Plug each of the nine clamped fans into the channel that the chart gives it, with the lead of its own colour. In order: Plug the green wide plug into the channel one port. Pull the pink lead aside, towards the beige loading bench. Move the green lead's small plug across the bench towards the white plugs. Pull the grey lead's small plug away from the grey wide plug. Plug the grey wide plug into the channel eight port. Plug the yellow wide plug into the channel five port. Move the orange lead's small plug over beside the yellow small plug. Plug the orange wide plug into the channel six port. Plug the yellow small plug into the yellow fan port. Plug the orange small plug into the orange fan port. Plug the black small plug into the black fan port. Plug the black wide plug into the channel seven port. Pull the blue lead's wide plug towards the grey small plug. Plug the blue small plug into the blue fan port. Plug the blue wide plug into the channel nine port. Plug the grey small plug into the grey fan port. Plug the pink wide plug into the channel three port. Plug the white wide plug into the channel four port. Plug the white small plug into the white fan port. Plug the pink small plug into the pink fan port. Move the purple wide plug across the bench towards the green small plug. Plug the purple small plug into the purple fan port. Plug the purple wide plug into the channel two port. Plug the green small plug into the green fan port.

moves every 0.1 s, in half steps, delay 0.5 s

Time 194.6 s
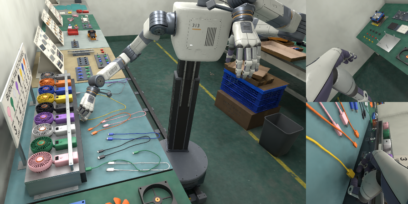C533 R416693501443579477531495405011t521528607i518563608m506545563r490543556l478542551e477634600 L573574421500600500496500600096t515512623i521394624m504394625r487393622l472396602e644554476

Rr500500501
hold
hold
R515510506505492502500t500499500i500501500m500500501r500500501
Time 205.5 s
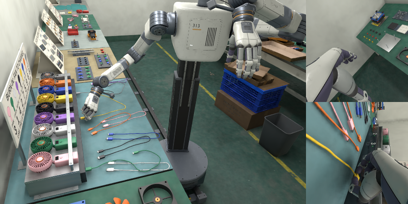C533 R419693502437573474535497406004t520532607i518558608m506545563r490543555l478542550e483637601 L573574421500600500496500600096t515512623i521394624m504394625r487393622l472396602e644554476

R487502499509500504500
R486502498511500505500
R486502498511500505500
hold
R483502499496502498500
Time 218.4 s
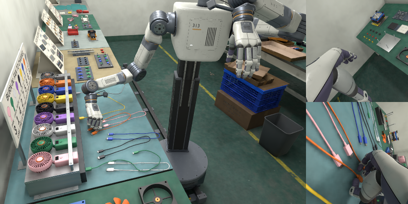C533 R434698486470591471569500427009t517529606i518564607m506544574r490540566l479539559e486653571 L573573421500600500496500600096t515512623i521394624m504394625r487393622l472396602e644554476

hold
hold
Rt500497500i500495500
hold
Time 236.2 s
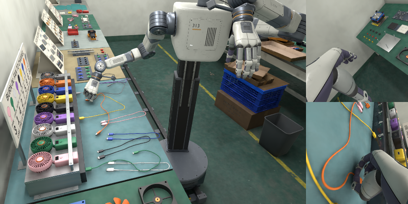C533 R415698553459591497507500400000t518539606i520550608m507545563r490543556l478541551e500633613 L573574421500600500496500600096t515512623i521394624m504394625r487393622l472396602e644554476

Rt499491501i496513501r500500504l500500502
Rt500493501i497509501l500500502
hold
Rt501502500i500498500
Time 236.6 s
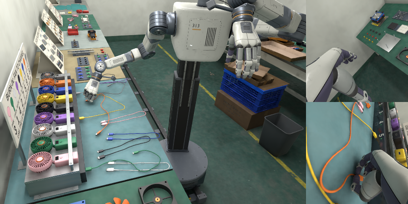C533 R415698553459591497507500400000t518535605i520556606m506543570r490541561l479539555e500634613 L573574421500600500496500600096t515512623i521394624m504394625r487393622l472396602e644554476

Rt501508499i501492499m500500497r500500497l501500499
Rt501511497i502489497l501501497
Rm500500497r500500497
Rt501506498i501495499m500500497r500500497l501500498
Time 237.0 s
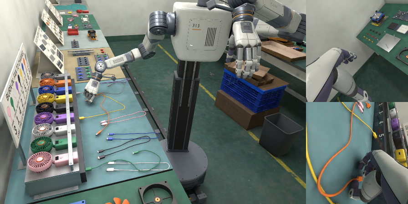C533 R415698553459591497507500400018t517524606i517571607m507543574r490540566l478539558e500634613 L573574421500600500496500600096t515512623i521394624m504394625r487393622l472396602e644554476

Rt500492503i499506504m500500502r500500502l500498503
Rt499490504i498508504m500499503r500500502l500499504
Rt499491503i498509504m500500504r500500502
Rt500495501i499507502r500500502
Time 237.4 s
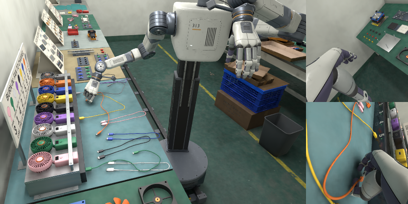C533 R415699553459591497507500400006t517532604i518563605m507543571r490540563l479540556e500634613 L573574421500600500496500600096t515512623i521394624m504394625r487393622l472396602e644554476

Ri499506502
Rt500497501
hold
Rt500499501i499504503
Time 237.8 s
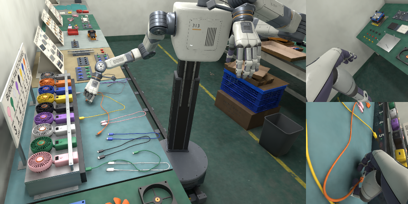C533 R415698553459591497507500400011t517528606i518565607m507543572r490540564l479539559e500634613 L573574421500600500496500600096t515512623i521394624m504394625r487393622l472396602e644554476

hold
hold
Ri499503502
Rt500492502i498511502
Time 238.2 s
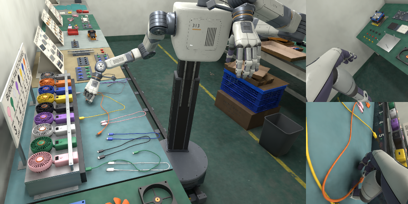C533 R415698553459591497507500400015t517525606i517568607m507543574r490540566l479539560e501634613 L573574421500600500496500600096t515512623i521394624m504394625r487393622l472396602e644554476

R497504501t499488501i498517501
R497502503t498486501i497517500
R496500505t498489500i498512500
R496496505t500493500
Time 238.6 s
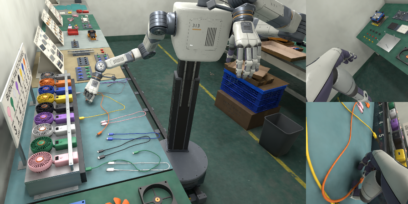C533 R415698553459591497507500400016t517525607i517568608m507543574r490540566l479539560e501633613 L573574421500600500496500600096t515512623i521394624m504394625r487393622l472396602e644554476

R495492507t501496499i501496500
R496488505t501501499i501492500
R497480501t501505499
R500472500
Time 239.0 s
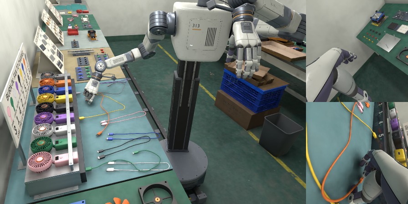C533 R415698553459591497507500400035t515514608i515584608m507543574r490540566l479539560e500633613 L573574421500600500496500600096t515512623i521394624m504394625r487393622l472396602e644554476

R505458498t500503499i500498499
R510448498
R518438495t500501500
R524440495
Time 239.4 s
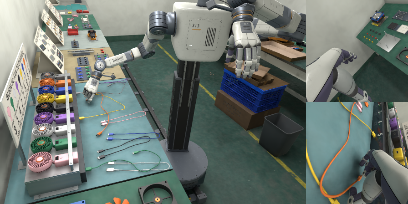C533 R414697554459591497507500400036t515511608i516581608m507543574r490540566l479539560e500633613 L573574421500600500496500600096t515512623i521394624m504394625r487393622l472396602e644554476

R519460495
hold
hold
R497502501
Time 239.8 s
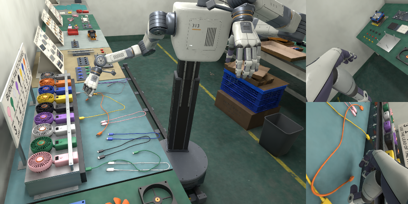C533 R415688554459591497507500400031t516515607i516578607m507543574r490540566l479539560e500630616 L573574421500600500496500600096t515512623i521394624m504394625r487393622l472396602e644554476

hold
hold
hold
hold
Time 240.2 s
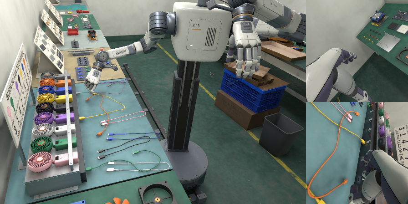C533 R418681553459591497506500400030t516515607i516578607m507543574r490540566l479539560e502626619 L573574421500600500496500600096t515512623i521394624m504394625r487393622l472396602e644554476

hold
hold
hold
hold
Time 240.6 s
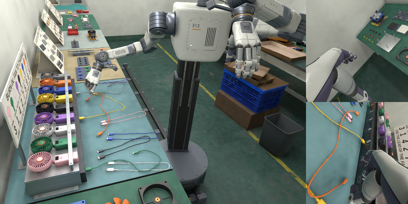C533 R418682553459591497507500400030t516515607i516578607m507543574r490540566l479539560e502626619 L573574421500600500496500600096t515512623i521394624m504394625r487393622l472396602e644554476

hold
R510492478499492502500t500502499i500498500
R521484452498484505500t501511499i501488500
R533476425497476507500t501511499
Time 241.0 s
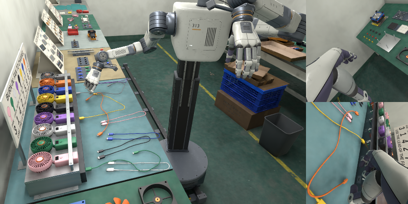C533 R418682553459591497507500400030t516515607i516578607m507543574r490540566l479539560e502626619 L573574421500600500496500600096t515512623i521394624m504394625r487393622l472396602e644554476

R539474410496474509500t500502500i500499500
R543476401496472509500t500503499i500499499m500500498r500500498l500500498
R543482397496472509500t500498500i500498500m500500501r500500501l501500500
R538490397495474507500t501502500r500500501l500500501e471528468
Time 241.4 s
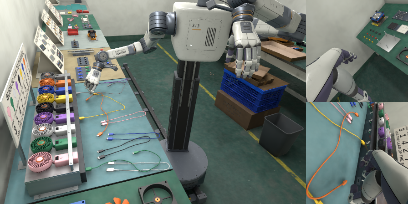C533 R420680549458591495511499401025t516519607i516574608m507543574r490540566l479539560e502627619 L573574421500600500496500600096t515512623i521394624m504394625r487393622l472396602e644554476

R537496394495476507500t501500500i500499500m500500501l500500501
R536500393497478507500t501505499i501496499m500500498r500500498l500500499
R536500393497480507500t500500499i500499500m499500500r499500500l501500500
R536502393497476507500t500503499i501495499m500500499r500500499l500500499
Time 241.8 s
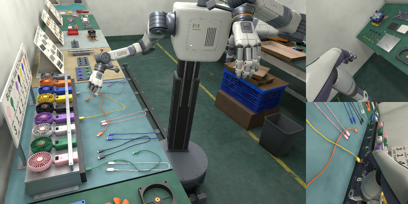C533 R426676533455588486526499404016t516525606i517570607m507543573r490540565l479539559e499628617 L573574421500600500496500600096t515512623i521394624m504394625r487393622l472396602e644554476

R536508393494472508500t500500501i500501501m500500501r500500501l500500501e459530443
R531518398495468511500e459528439
R528526401493468510500i499503501
R523528416496470509500
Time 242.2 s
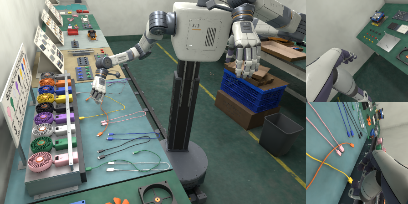C533 R433675513453585477541498409012t517527606i518565607m507543573r490540565l479539559e493634610 L573574421500600500496500600096t515512623i521394624m504394625r487393622l472396602e644554476

R517526436497476507500
R509516465498484505500
R505506485
hold
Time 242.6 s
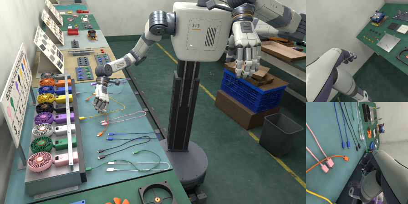C533 R440677492453582466558499418012t517527606i518566608m506543574r490540566l479539560e485639600 L573574421500600500496500600096t515512623i521394624m504394625r487393622l472396602e644554476

hold
hold
R504516495500492500500
R508534491500484500500
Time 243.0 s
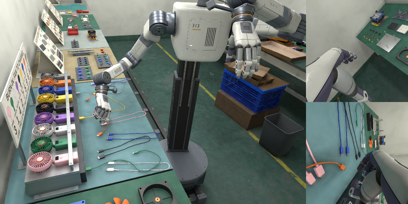C533 R443681481455579458569501427012t517527607i517567608m506543574r490540566l479539560e479642591 L573574420500600500496500600096t515512623i521394624m504394625r487393622l472396602e644554476

R511548485501476498500
R512552483499472497500
R512554481498474499500
R511552485500480500500
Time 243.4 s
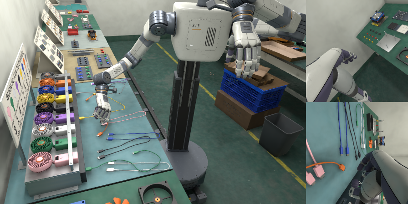C533 R443681481455579457569500428012t517527607i517567608m506543574r490540566l479539560e479642591 L573574421500600500496500600096t515512623i521394624m504394625r487393622l472396602e644554476

R507544488500488500500
R503534493
R500520496
hold
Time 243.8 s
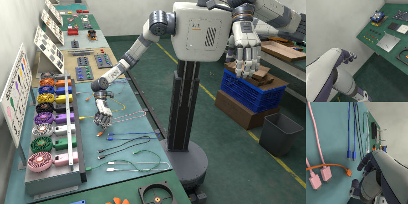C533 R445690477463579451580500440012t517527607i517567608m506543574r490540566l479539560e475641588 L573574421500600500496500600096t515512623i521394624m504394625r487393622l472396602e644554476

hold
hold
hold
R498506499t501505501i501495501
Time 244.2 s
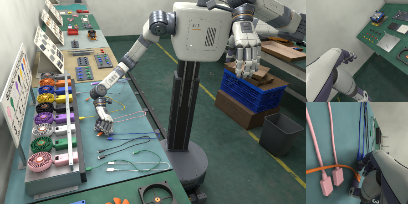C533 R447698475467579448584499446012t517527606i517566607m506543574r490540566l479539560e474643583 L573574421500600500496500600096t515512623i521394624m504394625r487393622l472396602e644554476

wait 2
Ri500495500
Ri500495500
Rt500502500i500495500
Rt500503500i501494500
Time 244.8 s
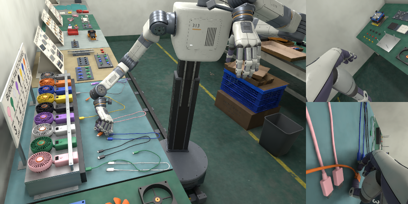C533 R447698475467579448584499446011t517528606i517566608m506543574r490540566l479539560e474643583 L573574421500600500496500600096t515512623i521394624m504394625r487393622l472396602e644554476

Rt500499500i500497500
Rt501504497i501494497m500500499r500500499l500500499
Rt502510494i502489494m500500497r500500497l500500497
Rt502515492i503485491l501500497
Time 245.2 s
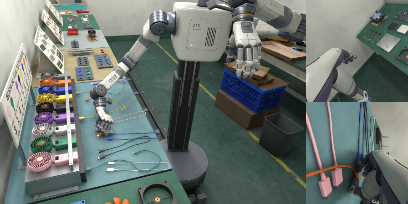C533 R447698475467579448584499446005t517532607i518562608m506543574r490540566l479539560e474643583 L573574421500600500496500600096t515512623i521394624m504394625r487393622l472396602e644554476

Ri503486492m500500497r500500497
Ri502485492m500500497r500500497l501501497
Rm500500497r500500497
Rm500500497r500500497l500500498
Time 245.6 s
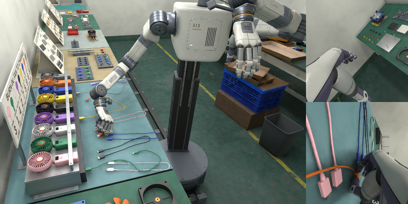C533 R447698475467579448584499446004t517532606i518561608m506543574r490540566l479539560e474643582 L573574421500600500496500600096t515512623i521394624m504394625r487393622l472396602e644554476

Rt502514492m500500497r500500497l500500498
hold
Rt504516491i496487492m500500497r500501498l500501498
hold
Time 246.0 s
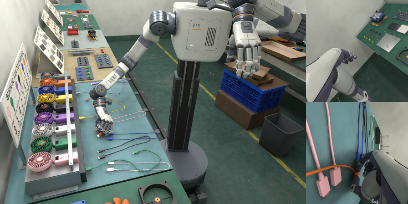C533 R447697474467578447584499445002t518534605i522560608m506543570r490540562l479539556e474643582 L573574421500600500496500600096t515512623i521394624m504394625r487393622l472396602e644554476

hold
Rt504515491m500501499r499501499l500501499
hold
R503508499
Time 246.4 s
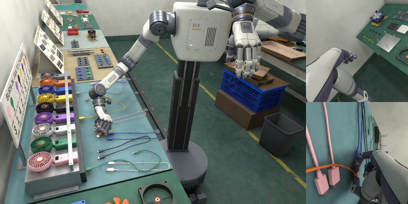C533 R446697474467578447583498445002t516533607i525558608m506543566r490540559l479540553e473643582 L573574421500600500496500600096t515512623i521394624m504394625r487393622l472396602e644554476

R503504499m500501499r500502499
R503498499e506504501
R501492498
R500482500t504515491
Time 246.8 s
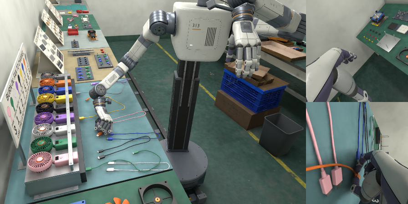C533 R446697475467579448584499446003t517533607i521559607m506544564r490541557l478541552e474643583 L573573421500600500496500600096t515512623i521394624m504394625r487393622l472396602e644554476

R500468500t504510494i499490494l500500499
R499464502t503507496i498493496
R500476500
R500490500t501507497i500494497
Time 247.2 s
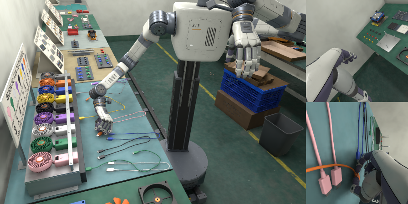C533 R446697475467579448584499446003t517533606i521559608m506545563r490543556l478542551e474643583 L573574421500600500496500600096t515512623i521394624m504394625r487393622l472396602e644554476

hold
hold
R502482520502510501500
R504466545502522501500
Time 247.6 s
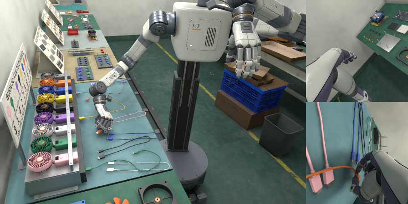C533 R447692475467579448584499446004t520533606i519560608m506545563r490543556l478542551e473642584 L573573421500600500496500600096t515512623i521394624m504394625r487393622l472396602e644554476

R503454573504532502500
R498456589504536500500
R490468587504538500500e565486570
R485484581506540501500t500508496i501493496e573496554
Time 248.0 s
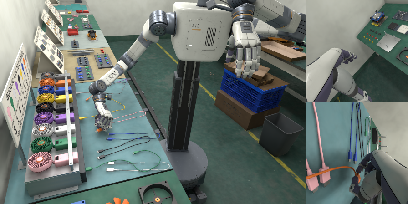C533 R446691475467579448584499446004t520533606i518560608m506545563r490543556l478542550e473642584 L573574421500600500496500600096t515512623i521394624m504394625r487393622l472396602e644554476

R476496579506540501500t500509495i502492495
R469500587506540501500t500508496i501493496
R458506591504532502500t500506497i501494497
R447514591504524502500e532476538
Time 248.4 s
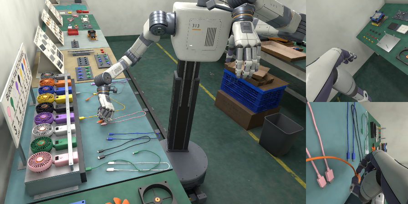C533 R446684487458580457573501431004t520533606i518560608m506545563r490543556l478542550e479638596 L573574421500600500496500600096t515512623i521394624m504394625r487393622l472396602e644554476

R432524586502514501500e504472530
R421532577t499506497e484472521
R413540560e465480506
R413544540e457494488
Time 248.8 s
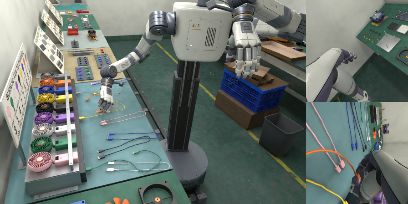C533 R442682504448581472552504415004t520533606i518560608m506545563r490543556l478542550e492637606 L573574420500600500496500600096t515512623i521394624m504394625r487393622l472396602e645554476

R427540516
R448532499
R473518492
R491508496
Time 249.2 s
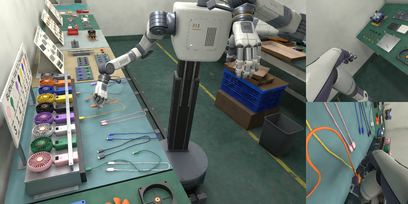C533 R430685520445581479542505410004t520533606i518560608m506545563r490543556l478542550e495632613 L573574421500600500496500600096t515512623i521394624m504394625r487393622l472396602e644554476

hold
hold
hold
hold
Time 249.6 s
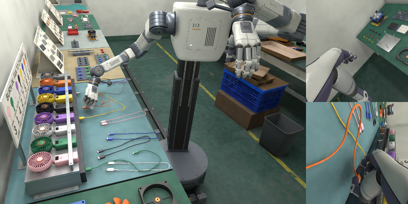C533 R416693525446581479542505410004t519533606i518560608m506545563r490543556l478542550e487632609 L573574421500600500496500600096t515512623i521394624m504394625r487393622l472396602e645554476

hold
hold
R496500498498504499500
R492500499496508500500
